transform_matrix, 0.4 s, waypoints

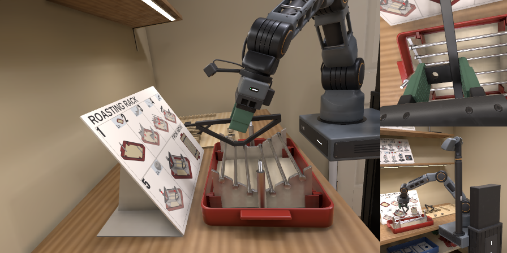R 463 394 180, 40 -2 -91, -4 -100 1, 46. Base. Camera 486 909 332, 17 -95 -28, -98 -13 -14
matrix: 0.914 -0.039 0.405 0.463 -0.034 -0.999 -0.022 0.394 0.405 0.006 -0.914 0.180; gripper: 0.046
base: 0.000 0.000 0.000

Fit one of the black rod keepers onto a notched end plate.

matrix: 0.913 -0.048 0.404 0.433 -0.041 -0.999 -0.025 0.476 0.405 0.006 -0.914 0.158; gripper: 0.036
